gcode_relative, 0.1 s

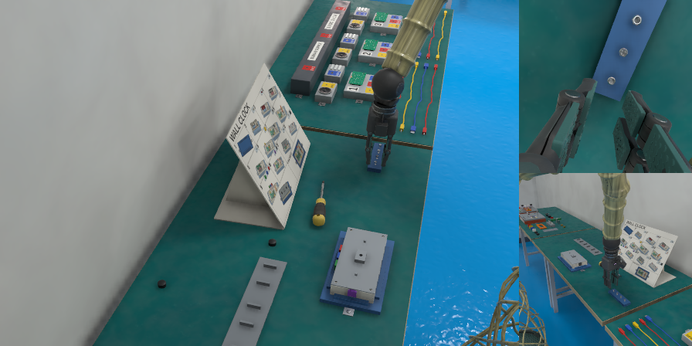R 528 -426 60, 2 2 -100, -100 -4 -2, 30. Base. Camera 480 1161 1105, 20 -79 -58, -97 -25 0

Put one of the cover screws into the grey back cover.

G91 G1 X0.1 Y-1.0 Z0.1 A0.0 B0.2 C0.2 S30.1
